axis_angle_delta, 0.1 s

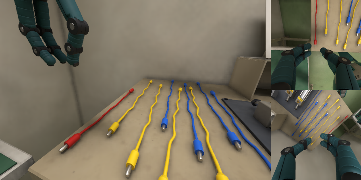R 445 -332 437, 0 0 -100, 0 100 0, 24, tips 0 -21 146, 12 20 147, -12 20 147. L 416 -9 183, 8 -6 -99, -73 -68 -2, 24, tips 0 21 146, 12 -20 147, -12 -20 147. Base. Head -25 20. Camera 185 -39 191, 85 -40 -34, -42 -91 0

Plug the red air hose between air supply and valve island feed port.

right position: 0.0 0.0 0.1; rotation: -0.07 -0.98 0.20 0.1; gripper: 2.3; thumb: 0.0 0.0 0.0; index: 0.0 0.0 -0.1; middle: 0.0 0.0 -0.1
left position: -0.5 0.6 0.1; rotation: 0.58 0.55 0.60 3.4; gripper: 2.4; thumb: 0.0 0.0 0.0; index: 0.0 0.0 0.0; middle: 0.0 0.0 0.0
base: 0.0 0.0 0.0
head: 0.0 -0.1
